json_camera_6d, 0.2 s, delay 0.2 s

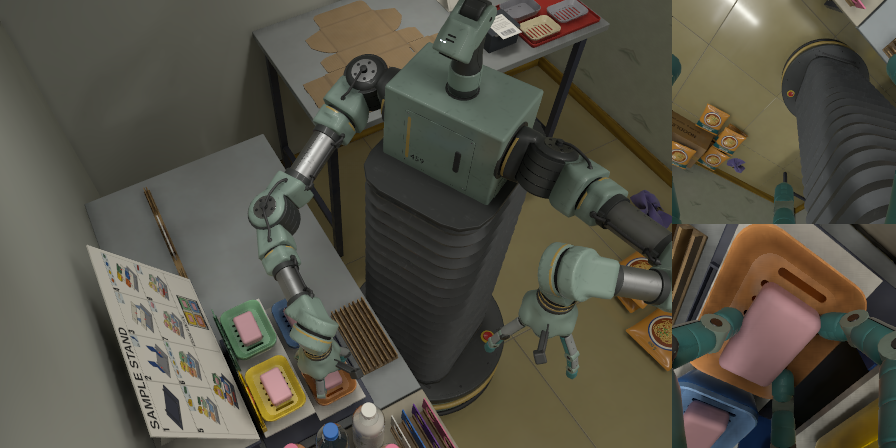R -30 337 1381, 5 56 82, -86 45 -25, 54, tips 0 -40 147, 29 18 146, -28 15 146. L 358 207 1113, 5 58 82, -99 15 -5, 142, tips 0 82 147, 71 -41 147, -71 -41 147. Base. Camera 1419, -4 -58 -82
{"right": {"position": [-0.030, 0.337, 1.381], "rotation": [0.513, 0.693, -0.506, -0.857, 0.449, -0.254], "gripper": 0.054, "thumb": [0.000, -0.040, 0.147], "index": [0.029, 0.018, 0.146], "middle": [-0.028, 0.015, 0.146]}, "left": {"position": [0.358, 0.207, 1.113], "rotation": [0.156, 0.803, -0.575, -0.987, 0.154, -0.053], "gripper": 0.142, "thumb": [0.000, 0.082, 0.147], "index": [0.071, -0.041, 0.147], "middle": [-0.071, -0.041, 0.147]}, "base": [0.000, 0.000, 0.000]}

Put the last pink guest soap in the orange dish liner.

{"right": {"position": [-0.029, 0.341, 1.386], "rotation": [0.522, 0.689, -0.503, -0.851, 0.457, -0.258], "gripper": 0.040, "thumb": [0.000, -0.027, 0.144], "index": [0.023, 0.008, 0.144], "middle": [-0.028, 0.010, 0.145]}, "left": {"position": [0.358, 0.206, 1.113], "rotation": [0.156, 0.802, -0.577, -0.987, 0.154, -0.052], "gripper": 0.142, "thumb": [0.000, 0.082, 0.147], "index": [0.071, -0.041, 0.147], "middle": [-0.071, -0.041, 0.147]}, "base": [0.000, 0.000, 0.000]}
